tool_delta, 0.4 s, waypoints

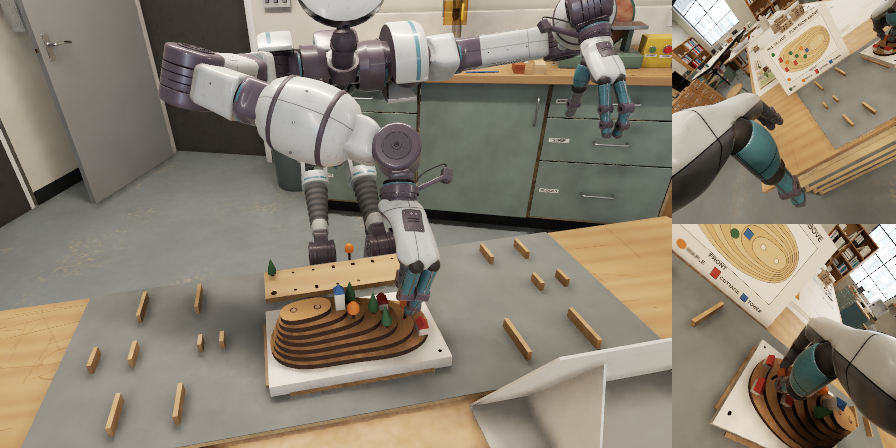R 91 519 609, -17 98 -5, 17 -2 -99, 5, tips 22 41 153, 24 77 155, 9 56 79. L 543 352 990, 0 100 0, -15 0 99, 119, tips 21 14 152, 30 -130 154, 6 -130 154. Base. Camera 1393, -3 51 86, 100 6 0

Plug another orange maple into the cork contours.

R501500506500500500495t501509498i501491498m500499501 L500500500 B500500500
